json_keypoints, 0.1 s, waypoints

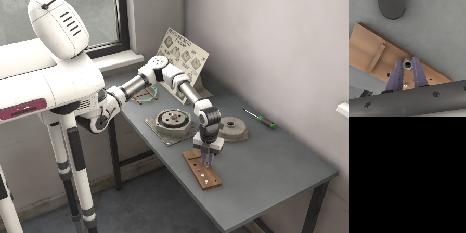R 594 -287 31, 0 0 -100, 58 -82 0, 18. Base. Camera -118 -1211 1065, 42 70 -57, 85 -52 0
{"arm": {"points": [593.8, -288.0, 150.7, 583.0, -272.1, 30.8, 604.6, -302.8, 30.6]}, "base": [0.0, 0.0, 0.000]}

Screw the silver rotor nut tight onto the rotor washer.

{"arm": {"points": [593.9, -287.8, 165.7, 588.1, -279.1, 45.7, 599.6, -295.8, 45.7]}, "base": [0.3, 0.1, 0.000]}
